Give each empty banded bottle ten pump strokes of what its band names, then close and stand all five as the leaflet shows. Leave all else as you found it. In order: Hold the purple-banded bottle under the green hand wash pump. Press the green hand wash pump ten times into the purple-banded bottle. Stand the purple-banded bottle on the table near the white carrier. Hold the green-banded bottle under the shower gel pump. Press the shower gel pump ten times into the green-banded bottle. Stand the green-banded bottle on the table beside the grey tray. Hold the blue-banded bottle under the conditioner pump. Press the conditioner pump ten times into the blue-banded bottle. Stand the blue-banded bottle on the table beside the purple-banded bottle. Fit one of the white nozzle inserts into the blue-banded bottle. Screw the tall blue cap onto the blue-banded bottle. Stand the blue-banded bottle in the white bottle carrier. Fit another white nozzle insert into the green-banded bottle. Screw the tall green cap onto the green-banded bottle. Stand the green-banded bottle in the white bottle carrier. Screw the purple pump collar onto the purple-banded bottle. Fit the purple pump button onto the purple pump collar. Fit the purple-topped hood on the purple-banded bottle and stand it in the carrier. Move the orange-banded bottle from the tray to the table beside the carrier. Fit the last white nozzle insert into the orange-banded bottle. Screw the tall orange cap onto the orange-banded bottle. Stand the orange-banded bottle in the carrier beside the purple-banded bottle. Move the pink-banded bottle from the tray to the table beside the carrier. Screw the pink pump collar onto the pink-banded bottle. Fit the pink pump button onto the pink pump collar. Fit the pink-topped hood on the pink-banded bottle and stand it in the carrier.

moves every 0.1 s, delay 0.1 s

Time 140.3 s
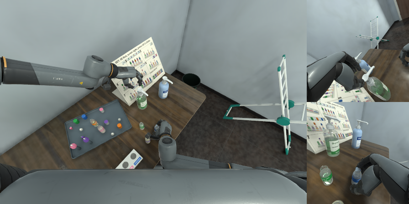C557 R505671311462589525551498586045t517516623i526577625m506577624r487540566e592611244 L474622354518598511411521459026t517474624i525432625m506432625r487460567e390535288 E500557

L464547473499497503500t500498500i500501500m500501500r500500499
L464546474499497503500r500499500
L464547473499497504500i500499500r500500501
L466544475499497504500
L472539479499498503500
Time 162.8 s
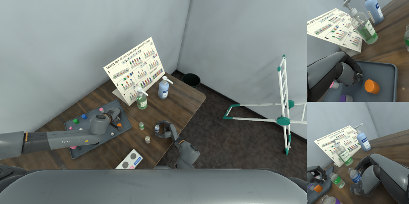C557 R506672311412541524526500596046t517516623i526578624m506578625r487540567e563614202 L443674332494599509482507402002t517461624i524443624m506443625r486457556e381576262 E500557

Lt500501500i500499500m500499500
Lt500501500i500498500m500498500
L500502500t500502500i500498500m500497500
Lt500503500i500497500m500497500
Lt500510500i501491500m500492500r500501503
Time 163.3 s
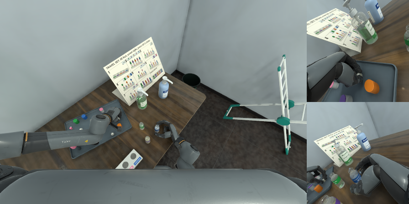C557 R506672311412541524526500596046t517516623i526578624m506578625r487540567e563614202 L443674332494599509482507402006t517463624i525441624m506441625r486457556e381576262 E500557

Lt500511499i501490500m500492499r500502506
Lt500507500i501493500m500495500r500502507
Lt500501500i500500501m500499500r500501506
L500495500i500503500m500501500r500500504
L500487500
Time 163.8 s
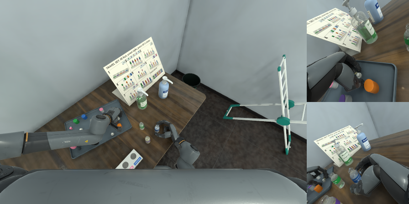C557 R507672311412541524526500596046t517516623i526578624m506578625r487540567e563613202 L443674332494599508481507402025t516473624i525431625m506433625r487460564e381576262 E500557

L500475500500504500500m500501500r500500502
L499461500500514500500
L495457499500521499500
L488466496500521499500
L478477494500521499500
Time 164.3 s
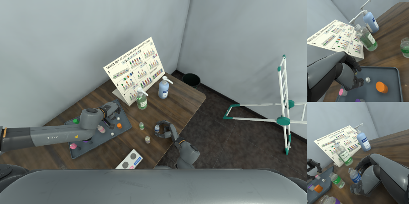C557 R506672311412541524526500596046t517516623i526578624m506578625r487540567e563614202 L442659331496599510464508407021t517472624i525434624m506434624r487460567e375563260 E500557

L467488492500521499500
L458496489500522499500
L454501486499522499500
L452502485499522499500
L451501486499522499500
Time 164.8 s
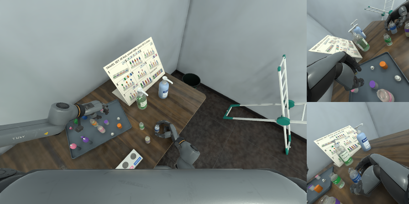C557 R507672311412541524526500596046t517516623i526578624m506578625r487540567e563614202 L425652327501599511430508429021t517472624i525434624m506434624r487460567e371551247 E500557

L445500486500525499500
L441501485500528499500
L446503485499526499500
L459508488499523499500
L475518493499520500500
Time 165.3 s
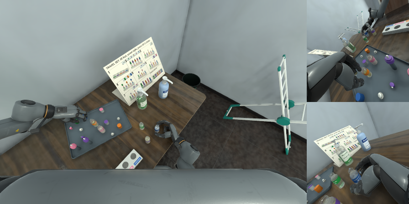C557 R507672311412541524526500596046t517516623i526578624m506578625r487540567e563614202 L396652319508599509405510470021t517472624i525434624m506434624r487460567e371553243 E500557

L488527497499518500500
L496527500499515500500
L499521501499510501500
L500511500499505501500
hold
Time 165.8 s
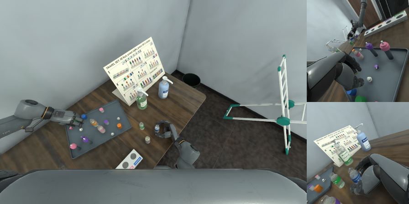C557 R507672311412541524526500596046t517516623i526578624m506578625r487540567e563613202 L388664317511599506401511500021t517472624i525434624m506434624r487460567e374567251 E500557

hold
hold
hold
hold
hold
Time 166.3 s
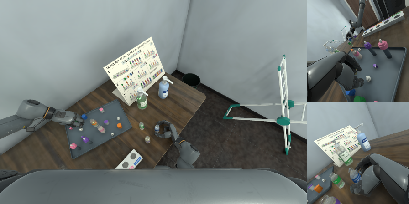C557 R507672311412541524526500596046t517516623i526578624m506578625r487540567e563614202 L388665317511599505401511501021t517472624i525434624m506434624r487460567e375568252 E500557

hold
hold
hold
hold
L498505497
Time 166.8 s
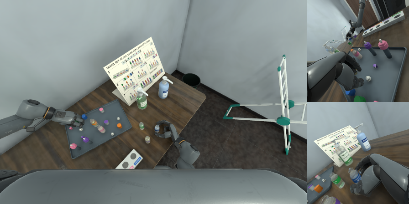C557 R507672311412541524526500596046t517516623i526578624m506578625r487540567e563614202 L388664317511599505401510501021t517472624i525434624m506434624r487460567e375568252 E500557

L497511493
L498516494
L498518496
L499516498
L500512499
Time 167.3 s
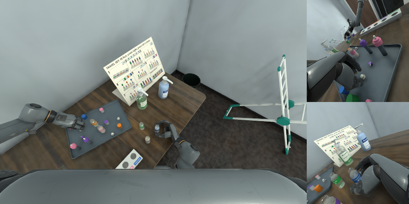C557 R507672311412541524526500596046t517516623i526578624m506578625r487540567e563614202 L387671315511599505401511501021t517472624i525434624m506434624r487460567e376572252 E500557

L501506500
hold
hold
Lt500497500i500502500m500502500
Lt500495500i500504500m500505500
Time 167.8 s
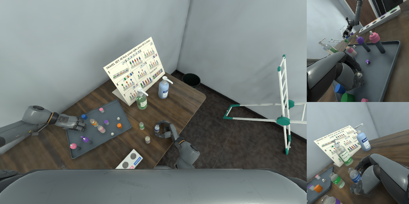C557 R507672311412541524526500596046t517516623i526578624m506578625r487540567e563614202 L387674315511599505401511501021t517472624i525434624m506434624r487460567e377574253 E500557

Lt500495500
Lt500495500i500504500m500505500
Lt500496500i500504500m500505500
Lt500495500i500504500m500505500
Lt501500500i500499500m500505500
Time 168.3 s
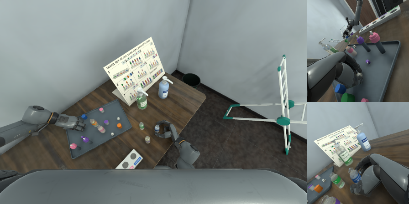C557 R507672311412541524526500596046t517516623i526578624m506578625r487540567e563614202 L387674315511599505401510501009t517466624i525439625m506441625r487460567e377574253 E500557

Lt500501500i500499500m500505500
Lt500498500i500501500
Lt500491498i500504499m500502498r500500499
Li500505499m500502498r500500497
Lt501491497i500505499m500503498
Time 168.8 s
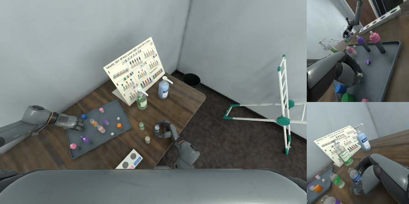C557 R506672311412541524526500596046t517516623i526578624m506578625r487540567e563614202 L387674315511599505401510501006t517465624i525440625m506445625r487460567e377574253 E500557

Lr500500497
Lt501493498
Lr500499498
hold
hold
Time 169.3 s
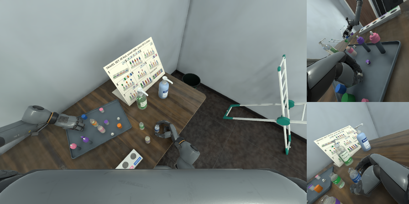C557 R506672311412541524526500596046t517516623i526578624m506578625r487540567e563614202 L387674315510599505401510501004t517463624i525441625m506445624r487459563e377574253 E500557

hold
hold
hold
hold
hold
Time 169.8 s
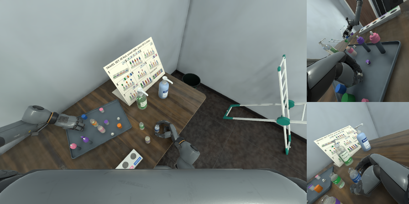C557 R506672311412541524526500596046t517516623i526578624m506578625r487540567e563614202 L387674315510599505401510501004t517463624i525441625m506445624r487459562e377574253 E500557

L500493500
L500483500500499500500
L500468500500495500500i500505498r500500499
L502459500500492500500t501491498i500506498r500500498
L508462500500492500500t502490497m500504498r500500497
